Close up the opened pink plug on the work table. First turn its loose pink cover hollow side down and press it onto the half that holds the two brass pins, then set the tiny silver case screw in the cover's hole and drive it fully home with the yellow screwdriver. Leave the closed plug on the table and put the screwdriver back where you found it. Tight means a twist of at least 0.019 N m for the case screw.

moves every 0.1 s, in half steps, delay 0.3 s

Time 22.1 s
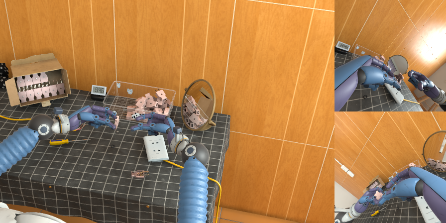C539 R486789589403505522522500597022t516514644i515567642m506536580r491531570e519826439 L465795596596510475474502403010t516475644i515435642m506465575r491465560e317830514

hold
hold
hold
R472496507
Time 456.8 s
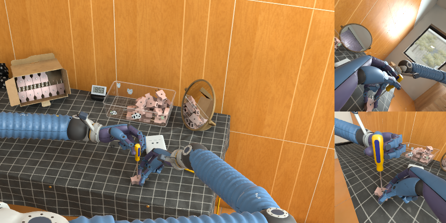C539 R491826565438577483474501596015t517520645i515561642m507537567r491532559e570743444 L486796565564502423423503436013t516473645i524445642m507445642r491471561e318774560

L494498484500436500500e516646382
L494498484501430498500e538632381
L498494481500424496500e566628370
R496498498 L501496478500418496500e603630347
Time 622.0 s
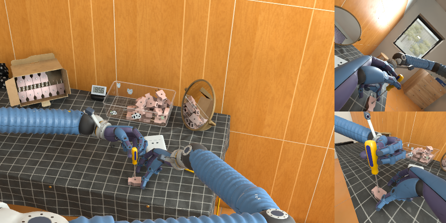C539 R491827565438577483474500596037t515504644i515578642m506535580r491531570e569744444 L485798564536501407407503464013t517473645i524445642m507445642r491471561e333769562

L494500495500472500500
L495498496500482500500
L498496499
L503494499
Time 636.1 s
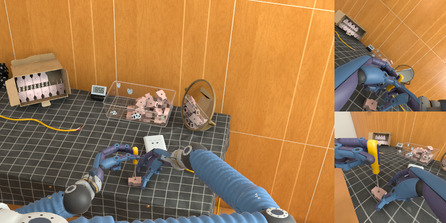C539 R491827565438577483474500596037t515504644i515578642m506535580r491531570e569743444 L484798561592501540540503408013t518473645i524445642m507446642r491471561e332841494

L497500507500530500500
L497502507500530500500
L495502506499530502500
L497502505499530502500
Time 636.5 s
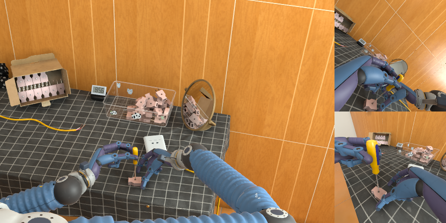C539 R491827565438577483474500596037t515504644i515578642m506535580r491531570e569743444 L484798561598501518518503402013t518473645i524445642m507446642r491471561e322835506

L497502507499526502500e473468543
L496502503500518500500e488484521
hold
hold
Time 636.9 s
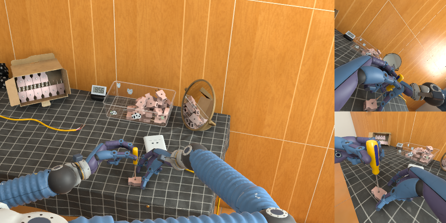C539 R491827565438577483474500596037t515504644i515578642m506535580r491531570e569743444 L484798562600501500500503400013t518473645i524445642m507446642r491471561e314827517

hold
L499500502499512502500
L500500504499524502500
L498502508500530500500
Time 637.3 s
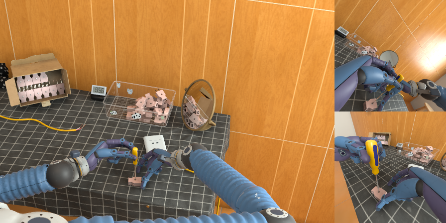C539 R491827565438577483474500596037t515504644i515578642m506535580r491531570e569743444 L484798562599501489489504401013t518473645i524445642m507446642r491471561e312825520

L499502506500532500500
L498500508499532502500
L498500508499532502500
L498500508499532502500
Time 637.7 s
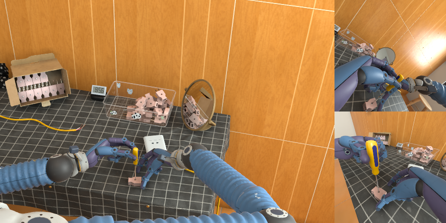C539 R491827565438577483474500596037t515504644i515578642m506535580r491531570e569743444 L484798562597501476476504403013t518473645i524445642m507445642r491471561e309818528

L500502509499532502500
L500502509499532502500
L499500506499530502500
L498500504502518501500
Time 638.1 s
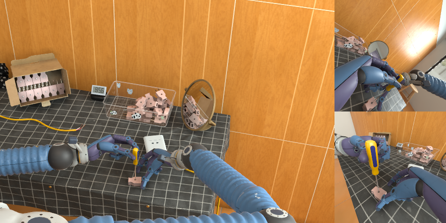C539 R491827565438577483474500596037t515504644i515578642m506535580r491531570e569743444 L484798562589501455455503411013t518473645i524445642m507445642r491471561e307802542

hold
hold
L498500499499502502500
hold
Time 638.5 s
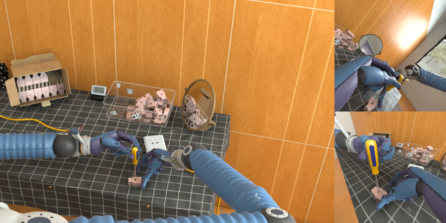C539 R491827565438577483474500596037t515504644i515578642m506535580r491531570e569743444 L484798563579501439439503421013t518473645i524445642m507445642r491471561e309789552

hold
hold
L498500499500512500500
L501500503500524500500e528464524
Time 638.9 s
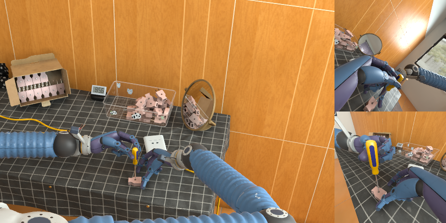C539 R491827565438577483474500596037t515504644i515578642m506535580r491531570e570743444 L484798563579501438438503421013t518473645i524445642m507446642r491471561e309788552

L504502506500528500500
L504502506499530502500
L502500505501530503500
L502500505501530503500
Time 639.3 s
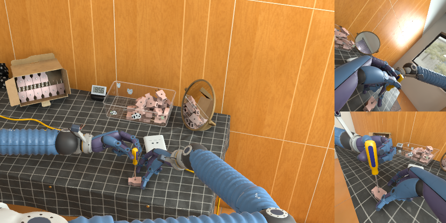C539 R491827565438577483474500596037t515504644i515578642m506535580r491531570e570743444 L484798563573501432432503427013t517473645i524445642m507445642r491471561e311784555

L503500504500530500500
L504500502500530500500
L504500502502530501500
L503500504501528503500
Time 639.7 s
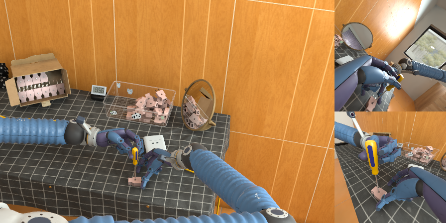C539 R491827565438577483474500596037t515504644i515578642m506535580r491531570e570743444 L484798563557502418418503443013t518473645i524445642m507445642r491471561e320775560

L502500501499520502500
hold
L496500498
hold
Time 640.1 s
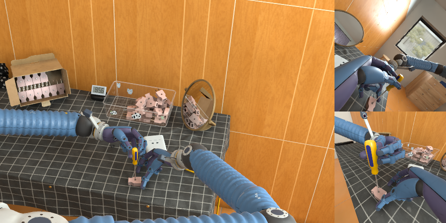C539 R491827565438577483474500596037t515504644i515578642m506535580r491531570e570743444 L485798563539501408408503461013t518473645i524445642m507445642r491471561e331770562

hold
hold
L496500498502496501500
L496500498502494501500
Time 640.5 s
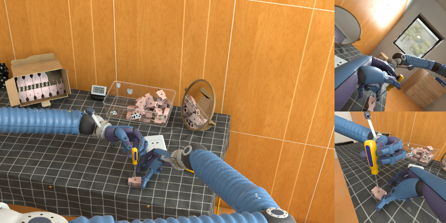C539 R491827565438577483474500596037t515504644i515578642m506535580r491531570e570743444 L485798563536501407407503464013t518473645i524445642m507445642r491471561e333769562

L496500500500492500500
L498500499500494500500
L500498500500496500500
L501496498
L499494497
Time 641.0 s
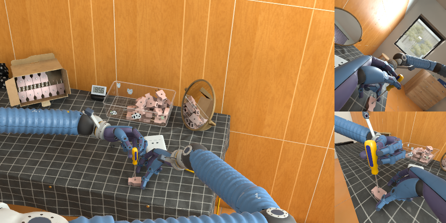C539 R491827565438577483474500596037t515504644i515578642m506535580r491531570e570743444 L485798563539502408408503461013t518473645i524445642m507445642r491471561e331770562

L499492497
L498488499
L496484498500496500500
L491488496500476500500
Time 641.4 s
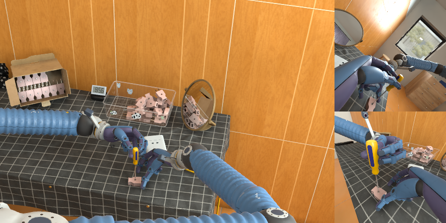C539 R491827565438577483474500596037t515504644i515578642m506535580r491531570e570743444 L485798564540502409409503460013t517473645i524445642m507446642r491471561e331770562

L486494491500452500500
L484498488501436498500
L484496486501430498500
R498496499 L485498484498432499500
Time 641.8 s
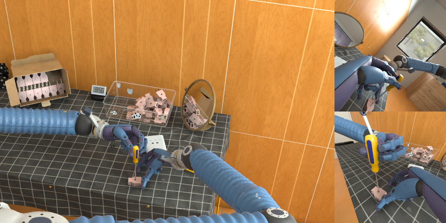C539 R491827565438577483474500596037t515504644i515578642m506535580r491531570e570743444 L485796564547502412412503453013t517473645i524445642m507446642r491471561e326770562

L488498483498436499500
L491500482500438500500e495648387
L493500481500432500500e518642381
L496496480500424496500e549640368
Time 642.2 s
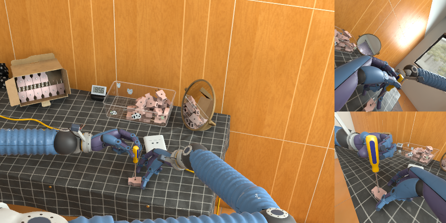C539 R491827565438577483474500596037t515504644i515578642m506535580r491531570e570743444 L484796563581502442442503419013t517473645i524445642m507446642r491471561e308789552

R499498497 L497496479500416496500e583644347
L499496478500412496500e618632334
L501496478499420497500e628602346
L502496481499432497500e624568373
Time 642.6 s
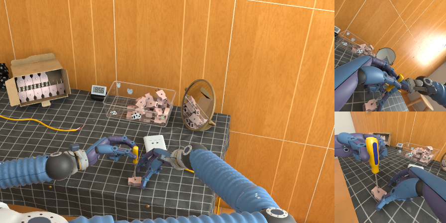C539 R491827565438577483474500596037t515504644i515578642m506535580r491531570e569743444 L484797562599503486486504401013t517473645i524445642m507446642r491471561e310817529

L503498488499454497500e586536421
L501500494e543514465
R496496500 L500500500501494498500
L500500500
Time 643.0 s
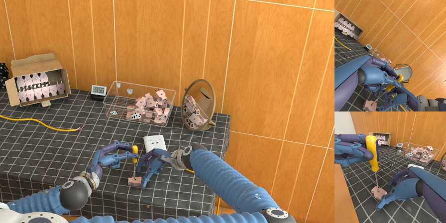C539 R491827565438577483474500596037t515504644i515578642m506535580r491531570e569743444 L483797561591502540540504409013t517473645i524445642m507446642r491471561e332838500

hold
L499498497
hold
R498496499
